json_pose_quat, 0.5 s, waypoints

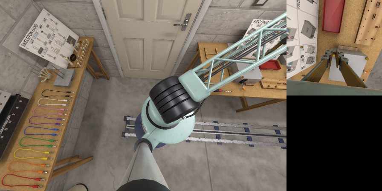R -262 -952 926, 7 6 -100, -67 74 0, 12. Base. Head -45 69. Camera 20 170 1627, 26 -26 -93, -71 -71 0
{"arm": {"position": [-0.262, -0.952, 0.926], "rotation": [0.042, -0.358, 0.933, 0.017], "gripper": 0.012}, "base": [0.000, 0.000, 0.000], "head": [-0.787, 1.199]}

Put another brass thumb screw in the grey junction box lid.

{"arm": {"position": [-0.262, -0.952, 0.920], "gripper": 0.026}}
